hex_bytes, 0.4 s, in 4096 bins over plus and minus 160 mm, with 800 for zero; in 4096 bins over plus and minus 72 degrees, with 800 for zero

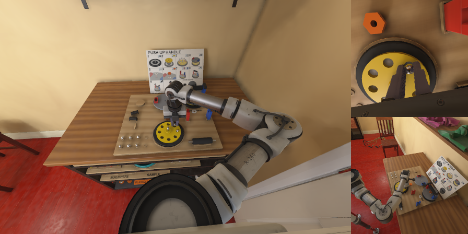R -4 517 406, 0 100 0, 100 0 6, 15. Base. Head -4 49. Camera 576, 0 75 66, 100 0 0

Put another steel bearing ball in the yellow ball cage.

7F880682D800800800FED800800800800800
